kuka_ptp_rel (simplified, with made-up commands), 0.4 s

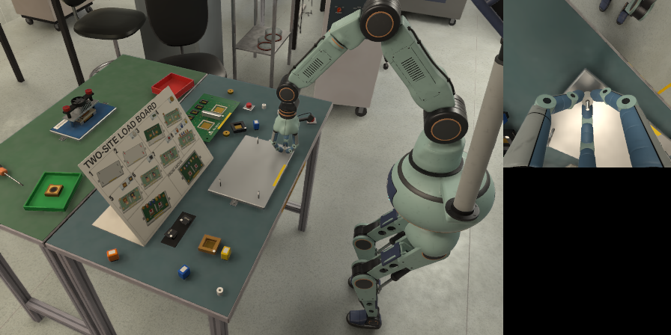R joints 4 28 109 1 35 -94, 452 -31 28, 0 0 -100, 0 100 0, 11, tips 0 -13 146, 12 7 146, -11 7 146. Torso joints 275. Base. Camera 338 1099 987, 15 -71 -68, -98 -21 1

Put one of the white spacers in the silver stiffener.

PTP_REL {A1 0.01, A2 -0.92, A3 -0.01, A4 -0.02, A5 0.92, A6 0.02}
GRIP(19.8)
SET_thumb({thumb_x 0.0, thumb_y -11.0, thumb_z 3.3})
SET_index({index_x 13.3, index_y 8.1, index_z 5.3})
SET_middle({middle_x -11.5, middle_y 6.2, middle_z 4.2})
